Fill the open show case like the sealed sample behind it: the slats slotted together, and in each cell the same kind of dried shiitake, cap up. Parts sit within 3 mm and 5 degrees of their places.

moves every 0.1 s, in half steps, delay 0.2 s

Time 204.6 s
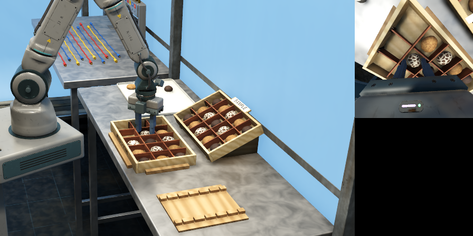C523 R482695681500600500592500460040e435562671

R499458534
R500462569
R498478598
R499496609499500501509
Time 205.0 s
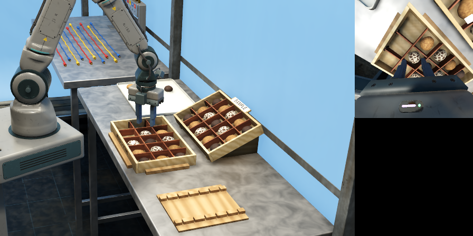C523 R482686683500600500592500460040e429559671

R499504615
R499504615
R499504615
R499506615503500500500
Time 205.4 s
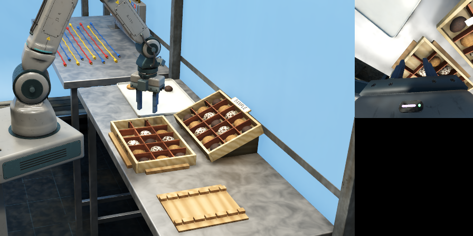C523 R482684705500600499592500460049e429560679

R499506615
R499504615
R499502615
R499504615
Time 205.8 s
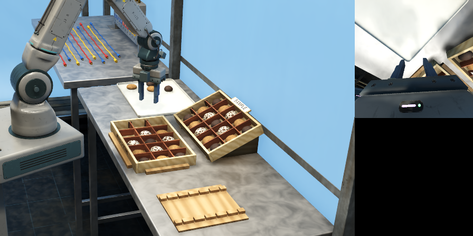C523 R482685729500600500592500460049e434564689

R499504612
R499504612
R501504613
R499504615
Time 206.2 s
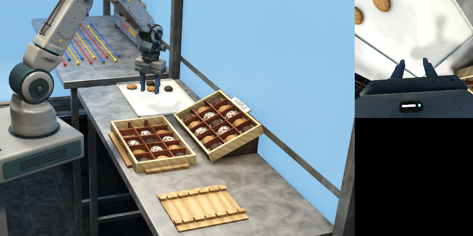C523 R482686753500600500592500460049e437571702

R499506612
R499510609
R499516588
R499520564
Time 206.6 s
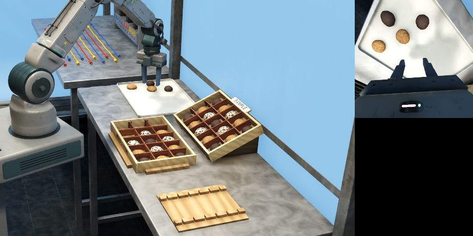C523 R482687777500600500592500460049e440581716

R500512533
hold
hold
hold
